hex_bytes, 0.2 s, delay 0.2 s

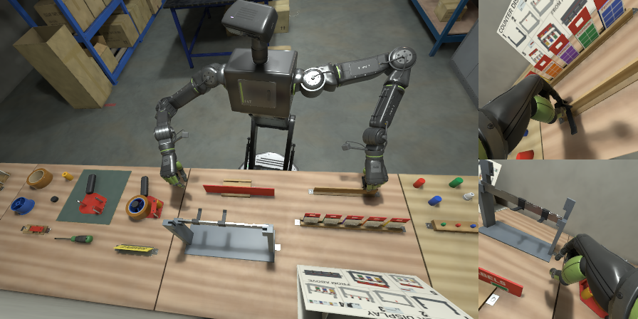R -346 839 466, 29 91 -29, -11 -27 -96, 10, tips 15 29 124, 15 64 126, 6 43 74, -10 40 66, -22 39 60. L 424 934 445, 13 99 -7, 11 6 99, 2, tips 15 -34 124, 16 -58 124, 7 -44 65, -9 -40 58, -21 -40 53. Base. Camera 1011, -11 83 55, 99 13 0

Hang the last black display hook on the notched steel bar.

800800800800800800E6F80080080080080080080080080080080080080080080085B80173F800800800FFF8008008008008008008017F27EE7F47F77F9800800800800800800
